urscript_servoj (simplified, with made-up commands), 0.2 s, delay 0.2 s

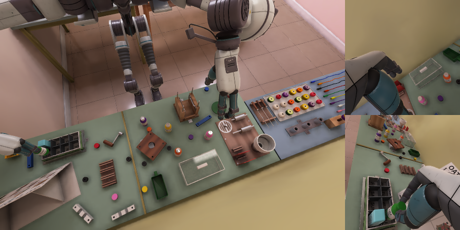R joints 123 84 -90 96 119 -64 -56, 660 -514 123, 0 -1 -100, 49 87 0, 8, tips 22 39 153, 23 79 155, 9 56 79. L joints 110 55 -51 118 63 -97 52, 723 238 300, 0 0 -100, -100 0 0, 119, tips 22 14 152, 30 -130 154, 6 -130 154. Torso joints 293. Base. Camera 957 14 767, -41 12 -91, 27 96 0
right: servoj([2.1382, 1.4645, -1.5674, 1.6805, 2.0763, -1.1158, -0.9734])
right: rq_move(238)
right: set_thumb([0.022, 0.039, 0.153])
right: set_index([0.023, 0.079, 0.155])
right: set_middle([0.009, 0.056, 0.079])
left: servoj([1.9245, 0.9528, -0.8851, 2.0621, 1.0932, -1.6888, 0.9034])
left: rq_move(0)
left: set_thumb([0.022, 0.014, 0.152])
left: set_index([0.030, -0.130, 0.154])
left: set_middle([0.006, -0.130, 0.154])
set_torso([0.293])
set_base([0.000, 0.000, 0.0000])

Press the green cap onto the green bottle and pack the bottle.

right: servoj([2.1206, 1.4666, -1.5704, 1.6847, 2.0687, -1.0933, -0.9842])
right: rq_move(255)
right: set_thumb([0.023, 0.051, 0.150])
right: set_index([0.025, 0.069, 0.152])
